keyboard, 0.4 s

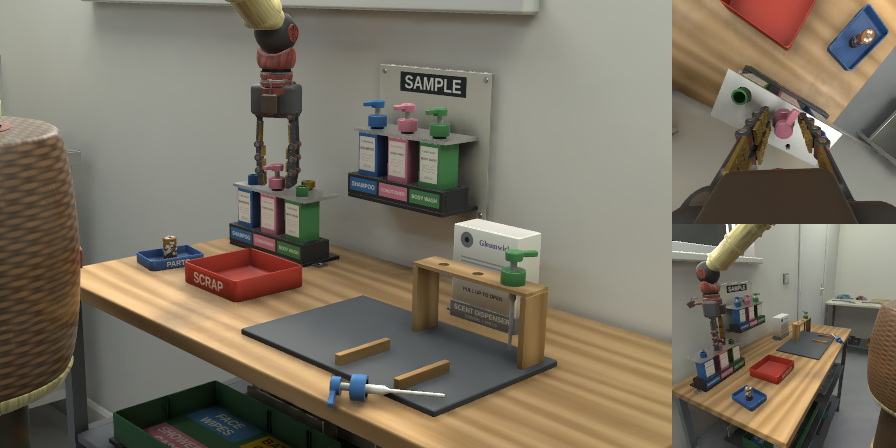R -114 359 1890, 0 100 0, -97 0 25, 46. Base. Camera 517, 0 23 97, 100 -1 0

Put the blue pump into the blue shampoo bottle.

> a1 r1
